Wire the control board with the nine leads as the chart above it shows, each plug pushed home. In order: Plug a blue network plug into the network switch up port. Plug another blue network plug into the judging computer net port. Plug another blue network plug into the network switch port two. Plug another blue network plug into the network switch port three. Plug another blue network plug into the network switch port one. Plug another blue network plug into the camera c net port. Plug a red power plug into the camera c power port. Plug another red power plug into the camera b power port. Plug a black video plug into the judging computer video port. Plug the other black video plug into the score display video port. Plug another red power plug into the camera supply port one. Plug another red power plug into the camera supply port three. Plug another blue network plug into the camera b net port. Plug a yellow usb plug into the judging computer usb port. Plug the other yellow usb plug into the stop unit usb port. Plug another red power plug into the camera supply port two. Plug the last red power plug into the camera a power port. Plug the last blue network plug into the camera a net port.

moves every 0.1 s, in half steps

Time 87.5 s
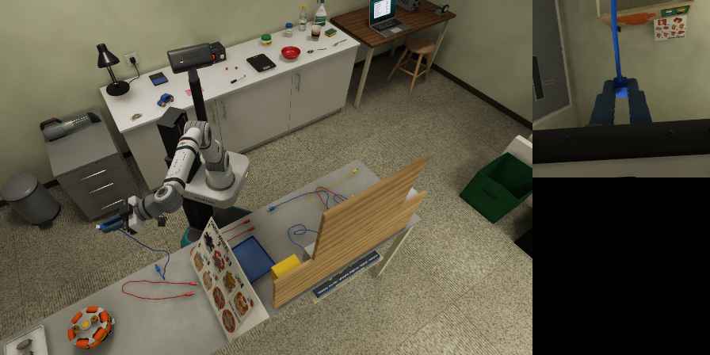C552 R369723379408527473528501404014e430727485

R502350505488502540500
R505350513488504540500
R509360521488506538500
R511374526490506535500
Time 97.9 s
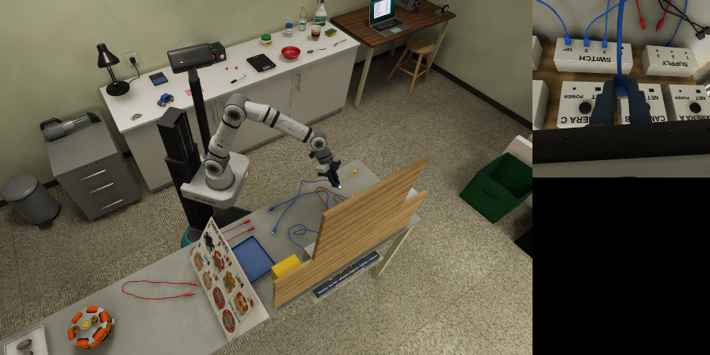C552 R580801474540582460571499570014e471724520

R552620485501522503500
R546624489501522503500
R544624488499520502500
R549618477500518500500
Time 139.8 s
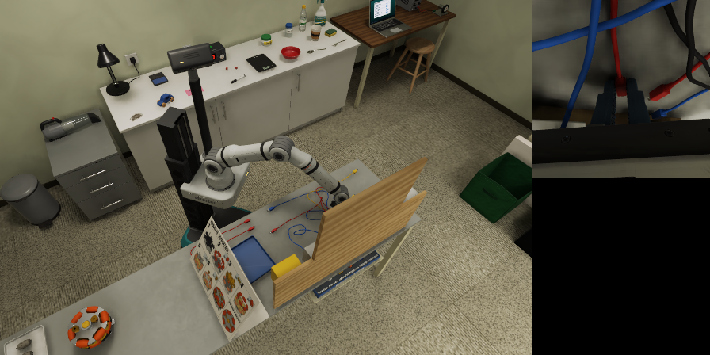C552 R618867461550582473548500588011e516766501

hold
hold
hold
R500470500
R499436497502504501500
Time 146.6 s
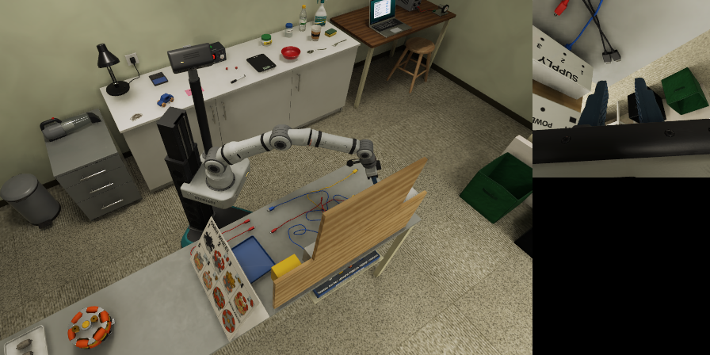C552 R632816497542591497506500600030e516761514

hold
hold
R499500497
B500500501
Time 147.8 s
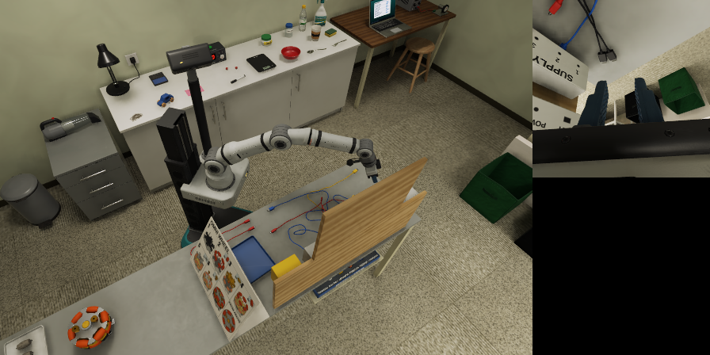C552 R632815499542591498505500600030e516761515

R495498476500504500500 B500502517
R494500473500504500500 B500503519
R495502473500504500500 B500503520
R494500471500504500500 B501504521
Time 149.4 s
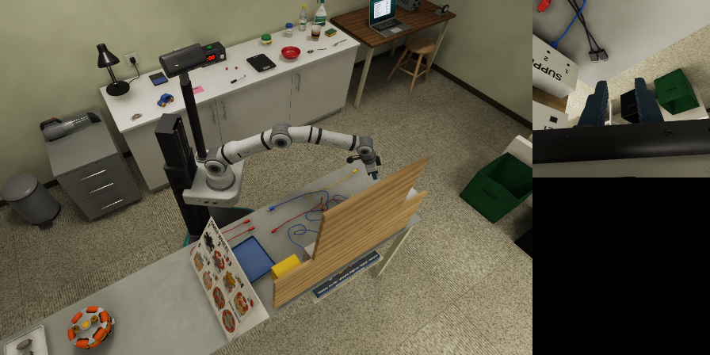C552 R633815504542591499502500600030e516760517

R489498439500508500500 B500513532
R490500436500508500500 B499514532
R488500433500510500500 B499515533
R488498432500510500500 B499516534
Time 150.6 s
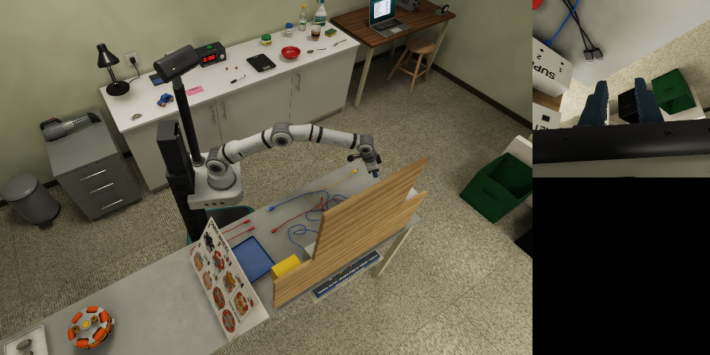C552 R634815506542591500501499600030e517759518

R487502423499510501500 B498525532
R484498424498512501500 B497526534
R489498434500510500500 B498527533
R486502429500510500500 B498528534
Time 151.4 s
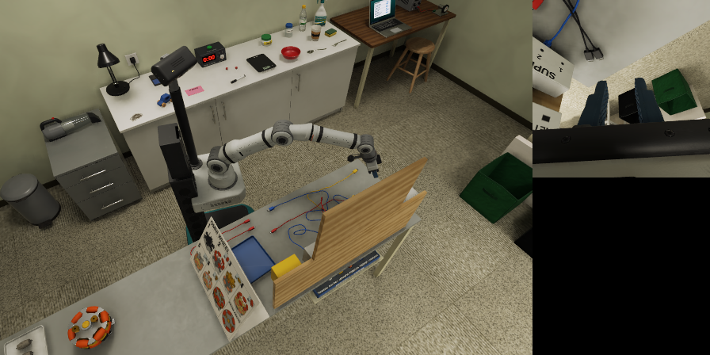C552 R634815505542591499502500600030e518758519

R487500425500510500500 B497532529
R488500432499510498500 B497533529
R488500437497510499500 B497534528
R488500435498510501500 B497535527
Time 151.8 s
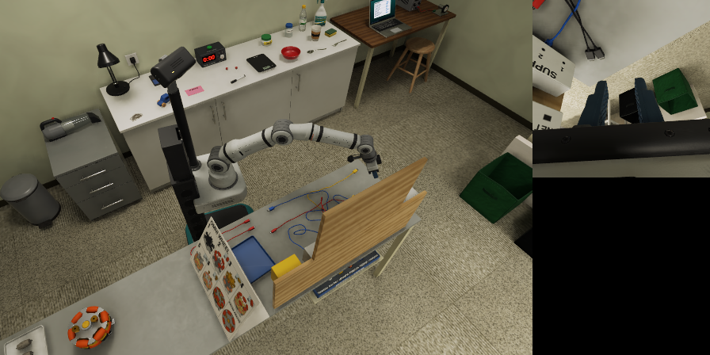C552 R634815506543590499501500600030e517757519

R489500435500510500500 B496536526
R489500433500510500500 B496537526
R486498439500508500500 B496537527
R490500449500508500500 B496538526
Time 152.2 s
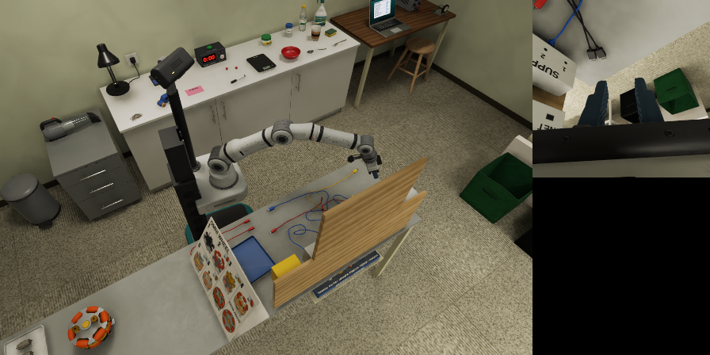C552 R634815505542591499502500600030e518757519

R489502445500508500500 B495539525
R489500443500508500500 B496539525
R489500448500508500500 B496540525
R492502451500508500500 B496541521
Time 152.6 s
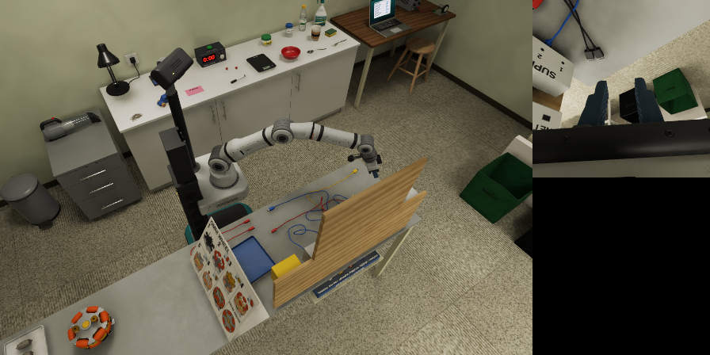C552 R635816506543591499502500600030e518756520

R489500442500508500500 B495541518
R488498444500506500500 B495542518
R490500454500506500500 B495542520
R491498467500506500500 B496543521
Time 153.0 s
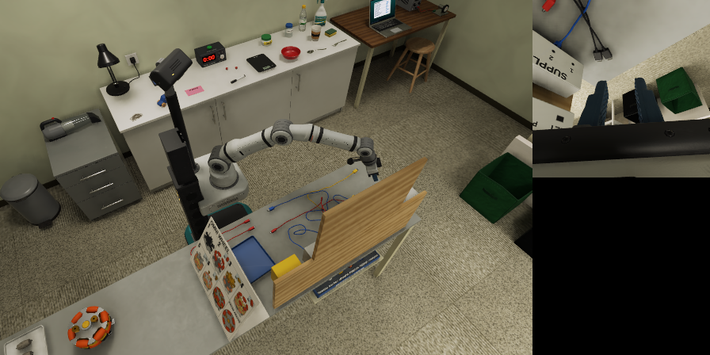C552 R633815501543590499504500600030e517756518

R495500474 B496543521
R495500474498504501500 B497544519
R492500467500504500500 B497544518
R494498470500504500500 B498545516
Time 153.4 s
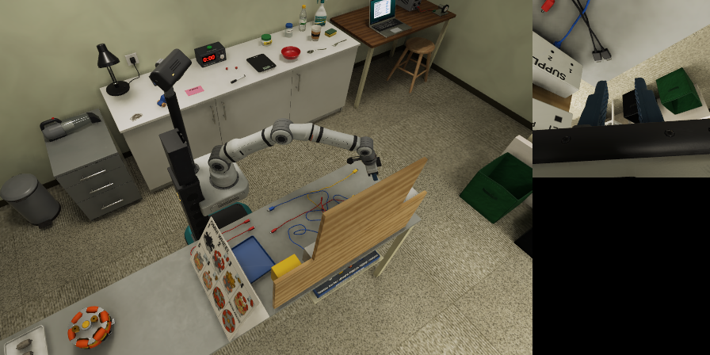C552 R633816501542591499504500600030e517756518

R494498470500504500500 B498545516
R496498476500504500500 B498545513
R496500474500504500500 B498545511
R494498477 B498546511
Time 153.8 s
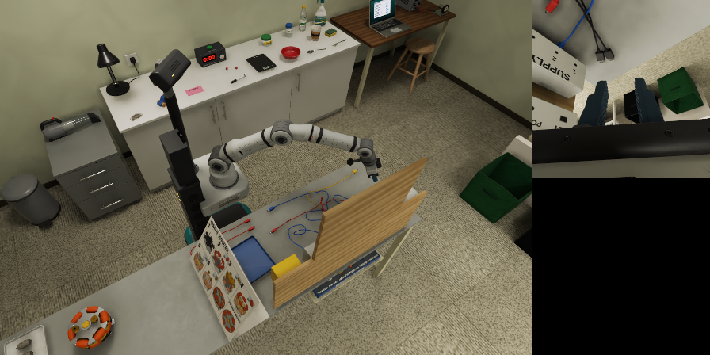C552 R633815500542591498504500600030e517756517

R496500489500502500500 B499546510
R497500490500502500500
R495500483500502500500
R492500473500504500500 B500546504
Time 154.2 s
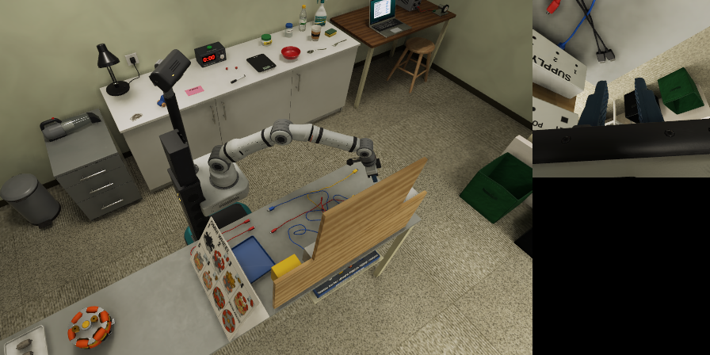C552 R632815499542591498505500600030e517755517

R490498476 B502546504
R491500486 B505546502
R487500485 B507546496
R482500466500504500500 B509546489
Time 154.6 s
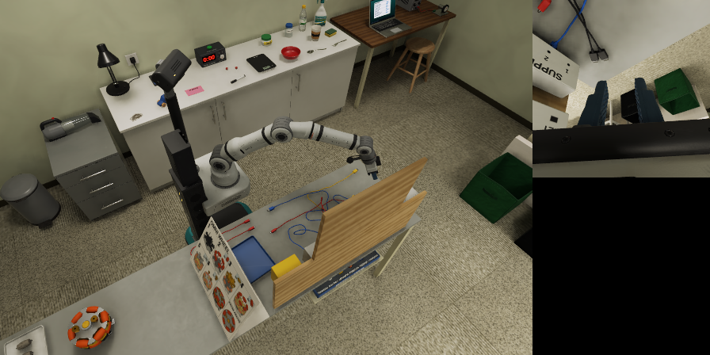C552 R633815503542591499502500600030e517754520

R476498451500506500500 B510547484
R475500453500506500500 B511547483
R474500464 B513547482
R474500472 B515547482
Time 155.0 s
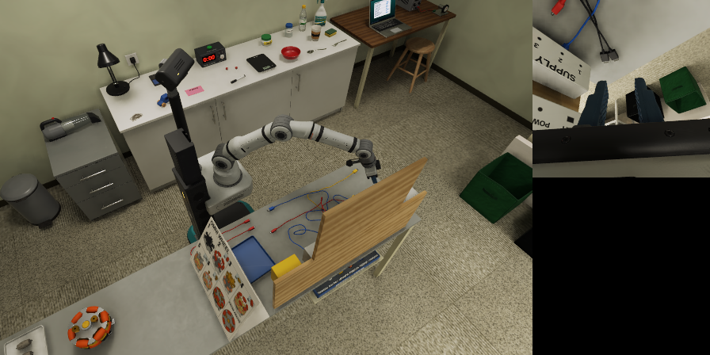C552 R632815497543590498505500600030e517751519

R473500478 B516546482
R474498480 B517546482
R472498481500502500500 B518546481
R472500479 B519546481
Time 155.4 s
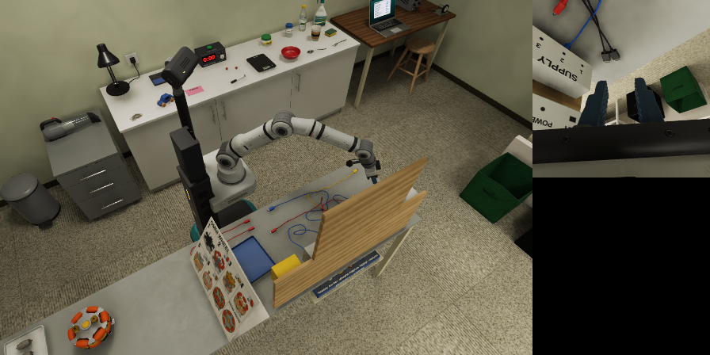C552 R632815497543590498506500600030e518747521

R470500479 B519546481
R470498481 B519545481
R470500481 B520545481
R470500481 B520545481
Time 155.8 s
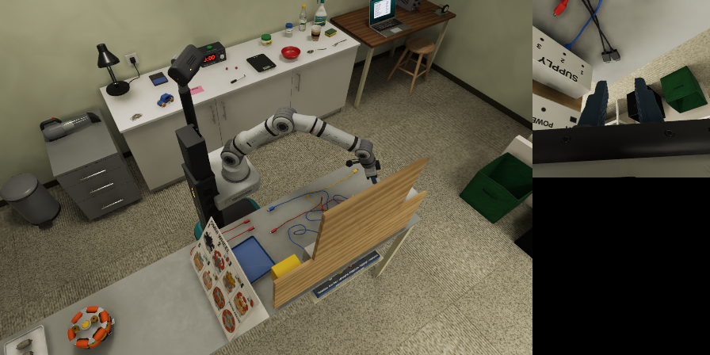C552 R632815497543590498506500600030e519743524

R472500481 B519545481
R470498481 B518544481
R472498481 B518544481
R474500482 B517544481
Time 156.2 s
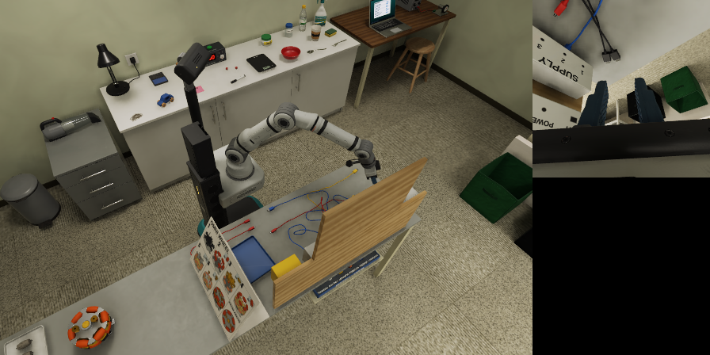C552 R631815497543590498506500600030e521740526

R477500483 B516544481
R477498485 B515544481
R480500487 B514543481
R482500488 B513543481
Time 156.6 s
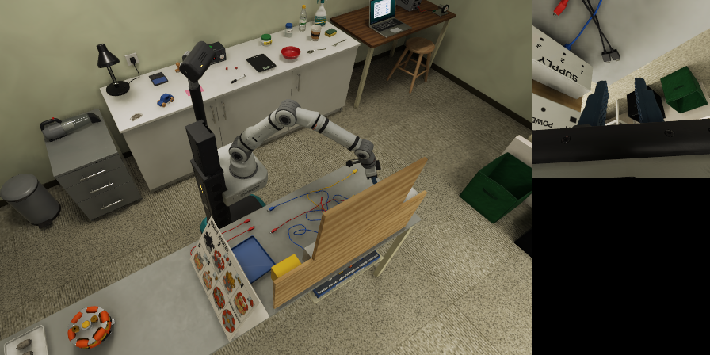C552 R632815497543590498506500600030e523737529

R483500490 B512543481
R485500491 B510543481
R490500492 B508543481
R492500494 B506543481
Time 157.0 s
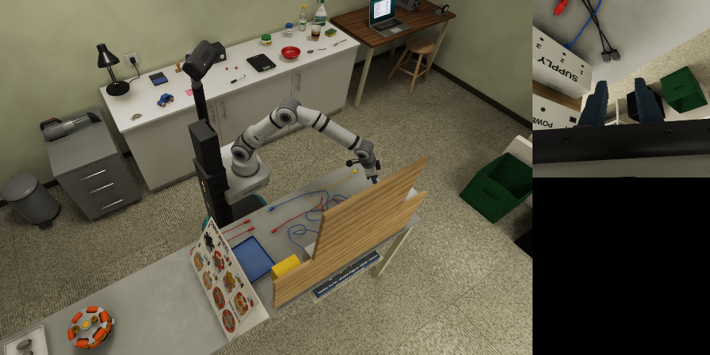C552 R632815497542590498506500600030e524736530

hold
hold
R501498502
R506500515500496500500
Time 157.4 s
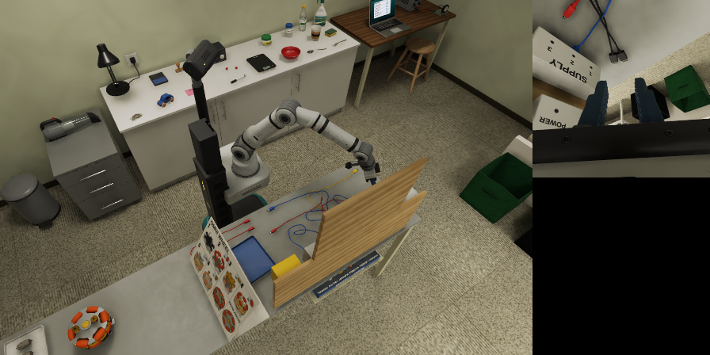C552 R630815493542591497508500600030e523736529

R509500522
R506500519
R501500510500498500500
R501498504
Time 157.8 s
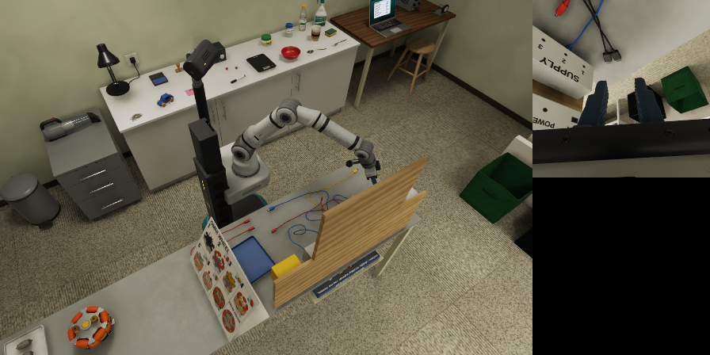C552 R631815496542591497506500600030e524736530

R501498502
R501500502
hold
B500500500
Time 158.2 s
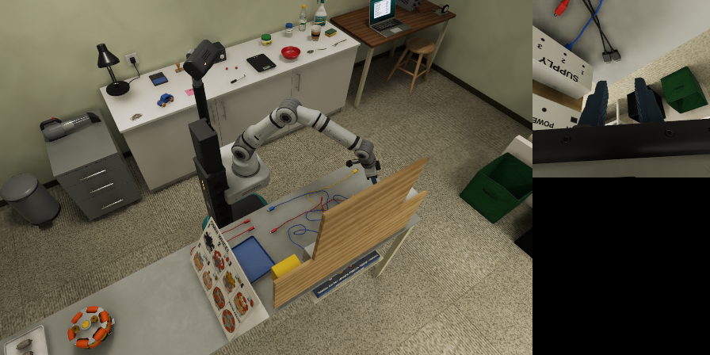C552 R631816496542591497506500600030e524736530

R512514505501494498500
R534538515503484495500
R563570517503476491500
R586586510502472487500
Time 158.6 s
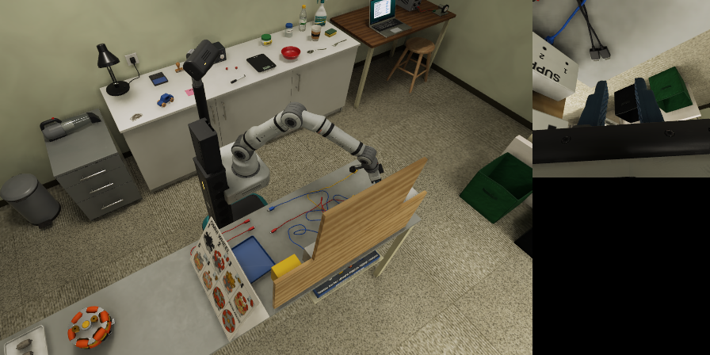C552 R640825499546589504494498600030e529741528

R599588490502470485500
R605584469502472485500
R596584457500478485500
R576586461500482485500
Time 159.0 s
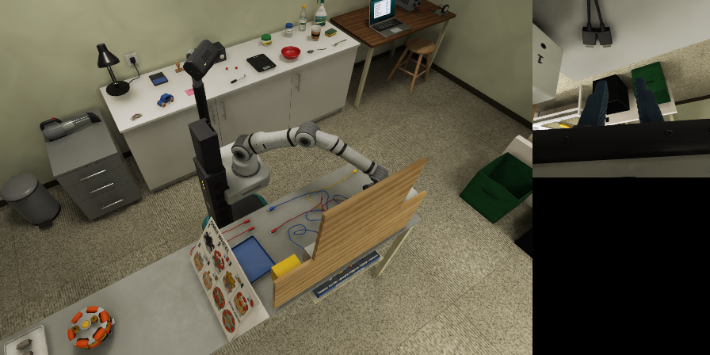C552 R658840494552585513478498597030e546762520

R548580471499488488500
R522570483500494494500
R507542494
R500518500499500498500
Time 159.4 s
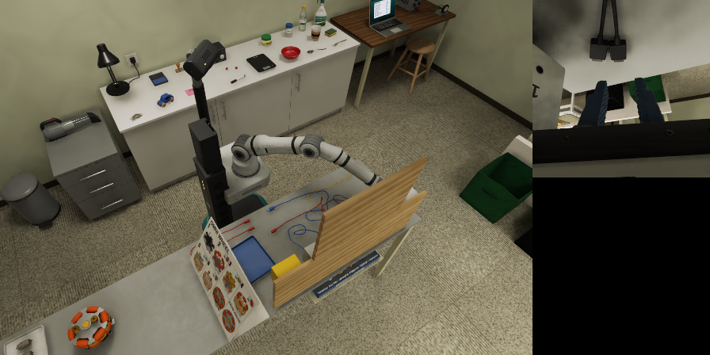C552 R665855490555582516472500596030e552775515

hold
hold
hold
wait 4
R500508500500502500470
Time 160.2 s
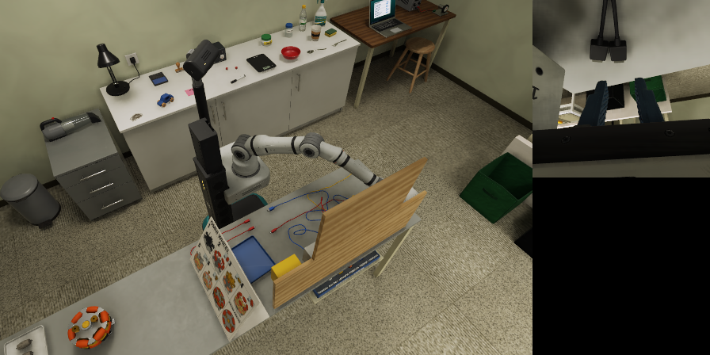C552 R664855490555582516472500596030e552775515

R501516502
R501522502500504500500
R500520500
R498520501500504500500
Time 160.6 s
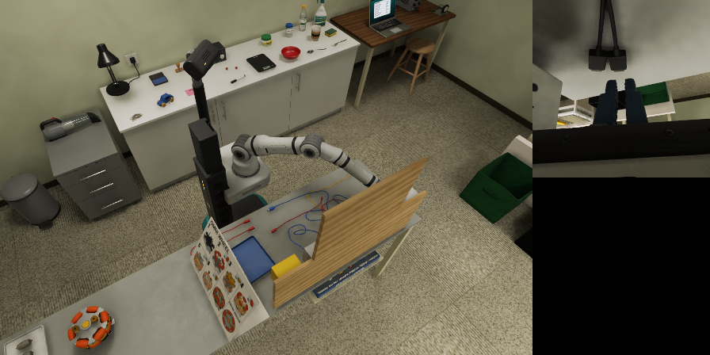C552 R665859491556582515474500597004e552776516

R498520501
R498518501500502500500
R500516500
R500512500
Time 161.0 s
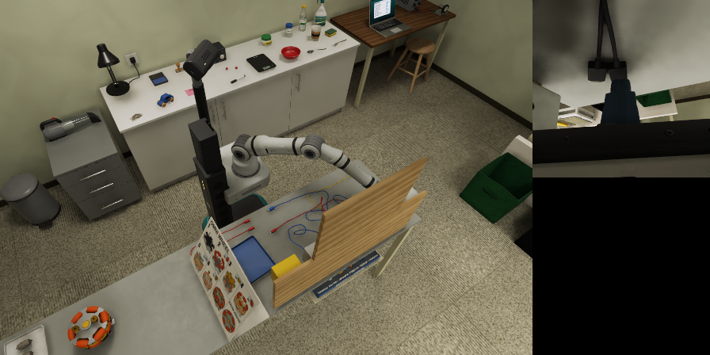C552 R664863491556582514475500597000e553777516

R500510500
R500508500
R500506500
R500504500
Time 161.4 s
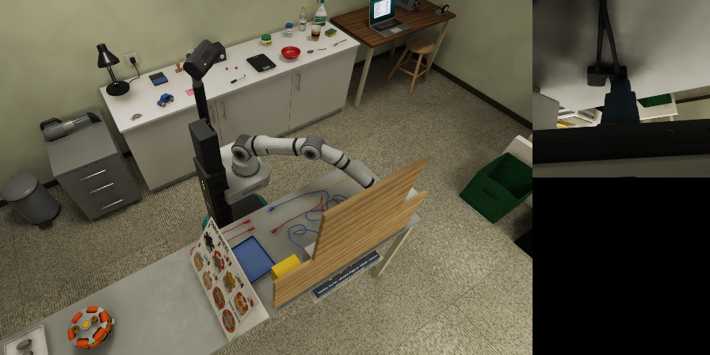C552 R665864491556582514475500597000e554778515

hold
hold
hold
R500504500
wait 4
R497504509
R492504521
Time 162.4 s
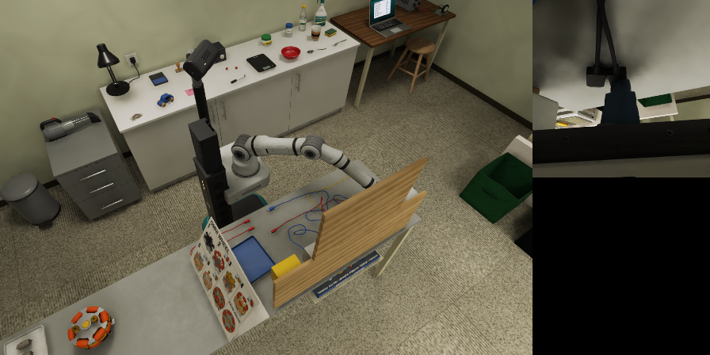C552 R664864492556582514476500597000e553778516

R488504531
R490504530
R490504530
R490504530
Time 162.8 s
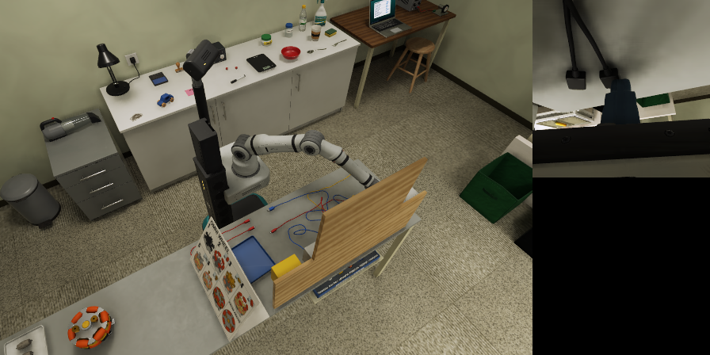C552 R662864497556582514476500597000e553774518

R493504531
R493502527
R497502518
R498494507500500500530
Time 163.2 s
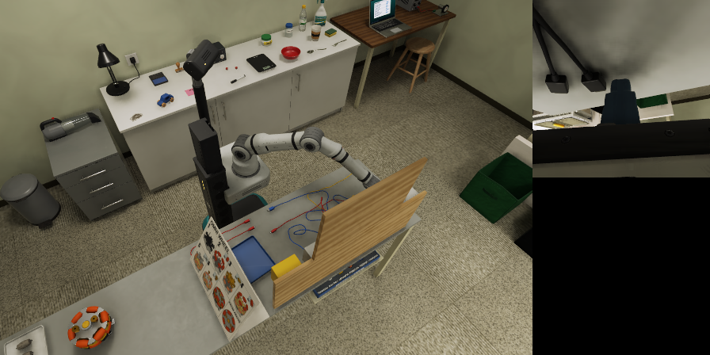C552 R661865502556582514475500597000e552771521

R498484501
R500470500
R500452500
R500446500
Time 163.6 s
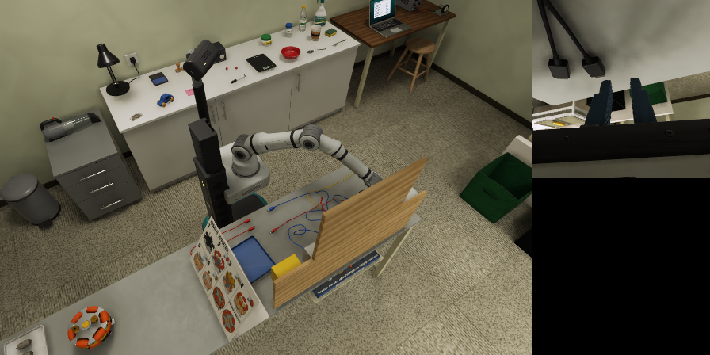C552 R661858502556582514475500597025e551768522

R500462500
R500486500
hold
hold
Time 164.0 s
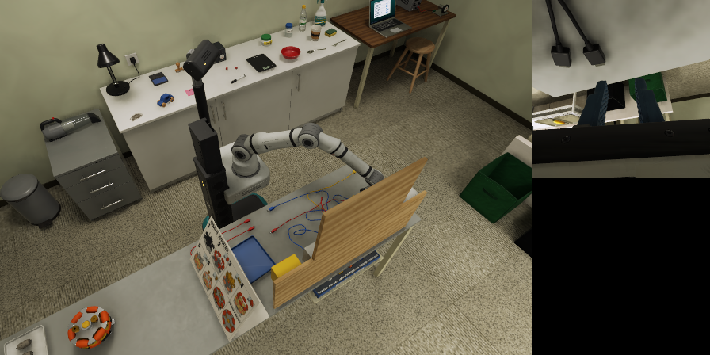C552 R661855502556582514475500597030e550766522

R502514491506492492500
R503528480510482485500
R505536467510478476500
R510532464508480471500
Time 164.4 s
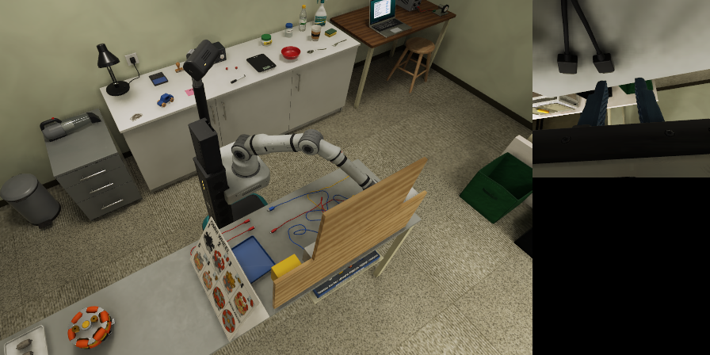C552 R662860498563574525464499593030e550771517

R509532474505488476500
R506534486
R504520499
hold
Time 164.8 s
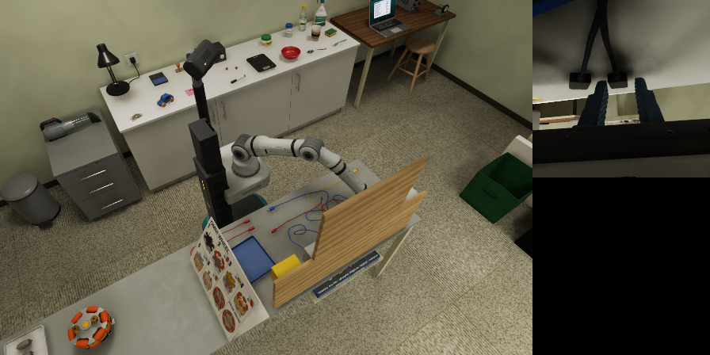C552 R663865495567568529461500592030e551777512

hold
hold
R500504500500500500504
R500506500
R498506501
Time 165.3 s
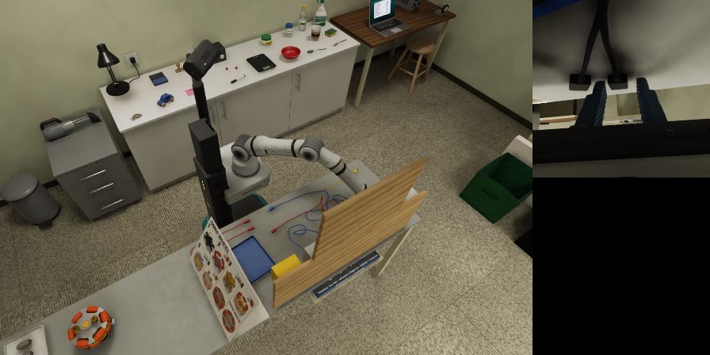C552 R663866495567568529461500592034e552778512

R498504501
hold
hold
R500500500498500501466
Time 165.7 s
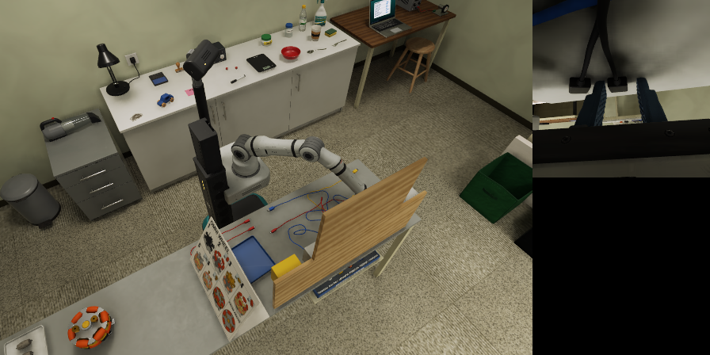C552 R663867495567568529461500592034e552778512

hold
hold
hold
hold
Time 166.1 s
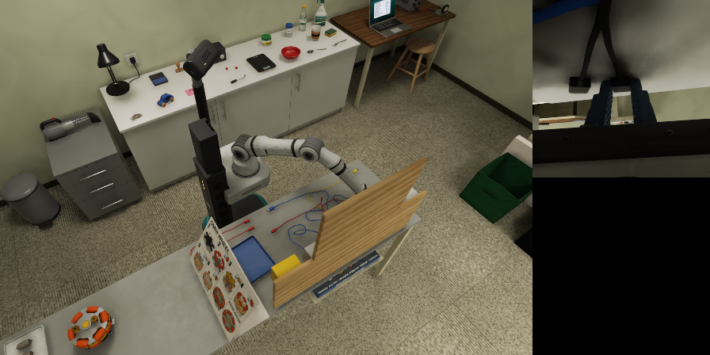C552 R663867495567568528461500592020e552778512

hold
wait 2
R502470499
R504436499502500499500
R502402499
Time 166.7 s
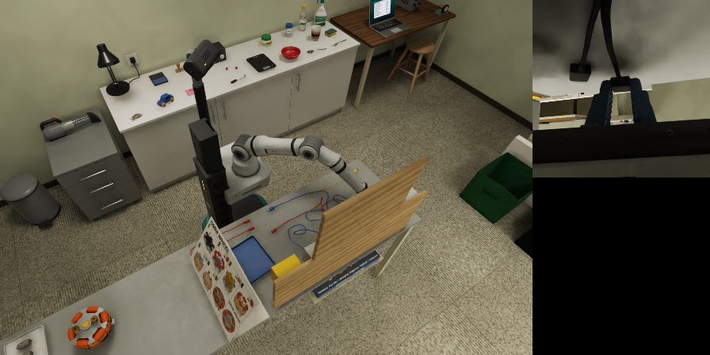C552 R663861495567568528461500592020e551775513

R498392501501500498500
R492384500501500498500
R486382502503500495500
R480384502503500495500
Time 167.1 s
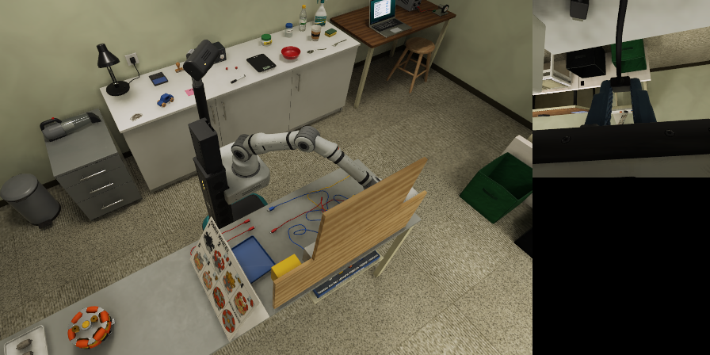C552 R662838495569566529461500592020e544762515

R474386504505500494500
R468386505504500493500
R463388509504500493500
R458390512503500491500
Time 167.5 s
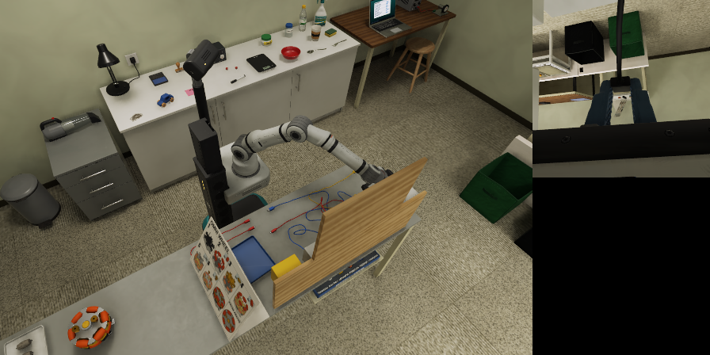C552 R655815497572562530461500592020e534749518

R456392513505500490500
R452394514505500490500
R449394517505500488500
R449394517505500488500
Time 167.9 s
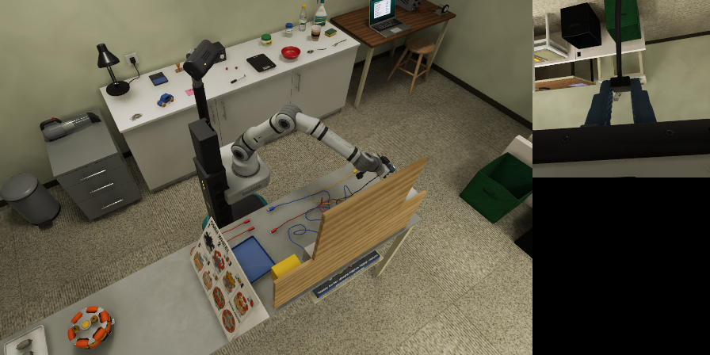C552 R646793500577556532462500592020e521737523

R453392516504500486500
R458390514506502486500
R465388515506502484500
R470384511506502484500
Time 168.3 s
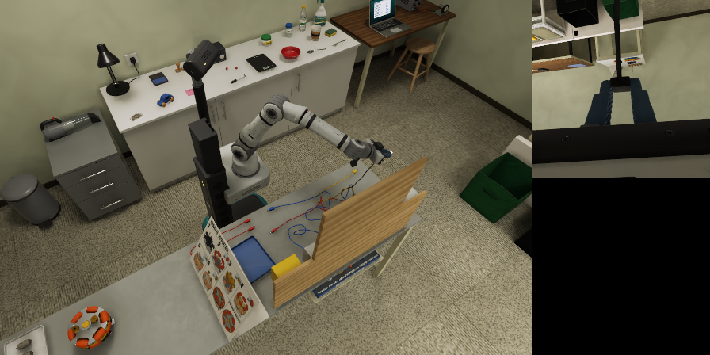C552 R637771503582546533463500593020e509728529

R479382506507502481500
R487380504507502481500
R490378503507502481500
R496378501508502479500
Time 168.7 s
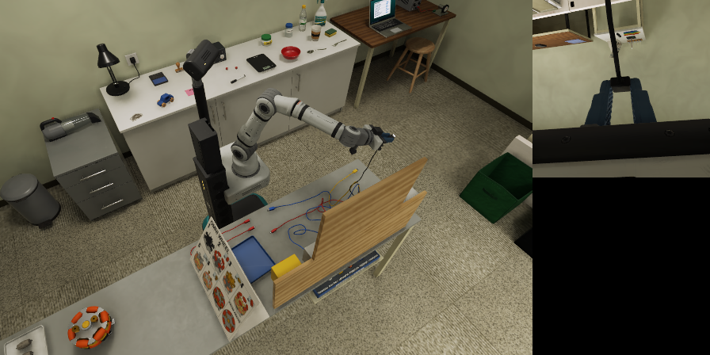C552 R633747504588534533464500593020e502724532

R500378500508502479500
R504378499508502479500
R503378497508502479500
R500378500508500479500
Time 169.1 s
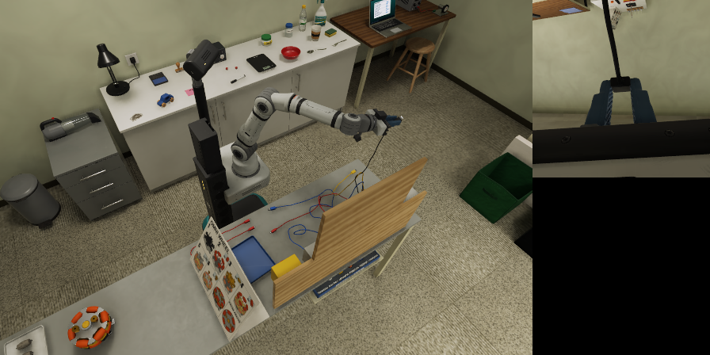C552 R633722504592519534466500594020e501724532

R496378501508498479500
R492378507508498479500
R486378508508498479500
R479380513508496479500
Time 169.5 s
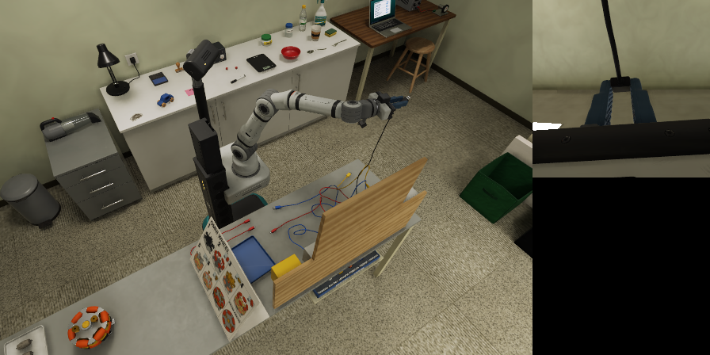C552 R632700505593506536464500593020e502725530

R475388514506496479500
R477408515506496484500
R481430514504496486500
R490460507
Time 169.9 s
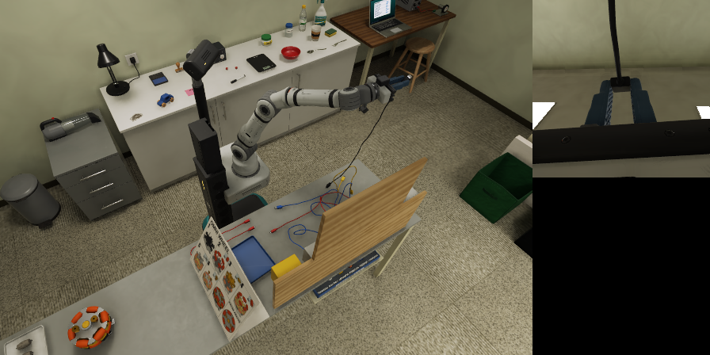C552 R627678508592492538462500592020e503725529

hold
hold
hold
hold
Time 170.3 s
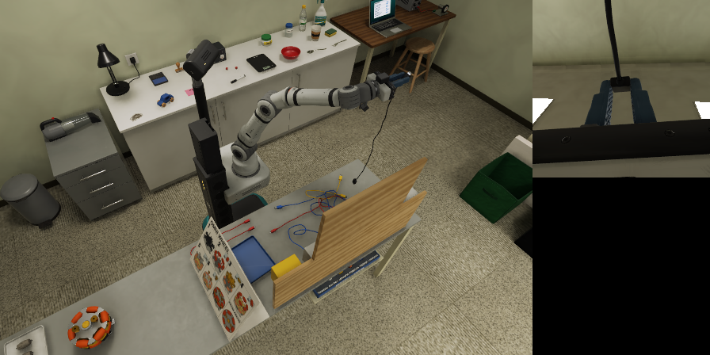C552 R626676508592490539461500592020e504726529

hold
hold
hold
hold
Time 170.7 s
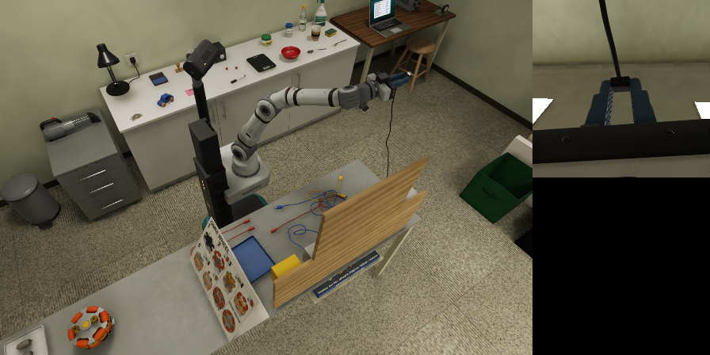C552 R626676508592490539461500592020e504726529

hold
hold
hold
hold
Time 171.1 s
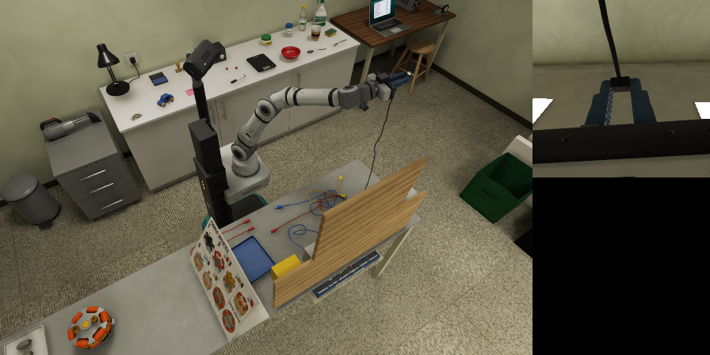C552 R626676508592490539461500592020e504726529

hold
hold
hold
hold
